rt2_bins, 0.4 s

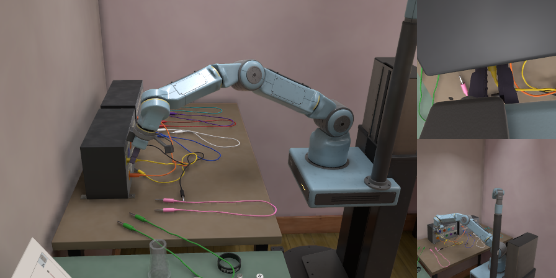R 773 232 131, 39 -1 -92, -2 -100 0, 11. Base. Camera 621 1401 748, -6 -90 -43, -100 7 1

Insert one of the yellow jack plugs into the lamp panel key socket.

0 124 128 128 127 127 129 160 128 128 128
